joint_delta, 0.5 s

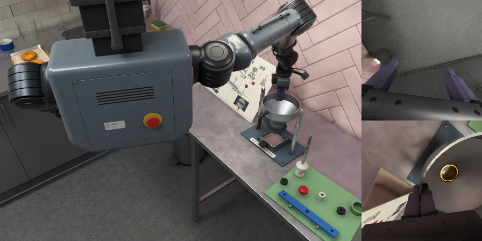R joints -67 116 13 74 -38 23 34, 395 -648 209, -1 0 -100, -94 33 1, 6. L joints 39 -2 -4 62 3 -100 2, 636 205 232, 0 0 -100, 0 100 0, 94. Torso joints 669. Base. Camera -749 -36 1159, 75 -10 -66, -17 -99 -3

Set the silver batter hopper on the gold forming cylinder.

R504495499505502494499516 B500500500
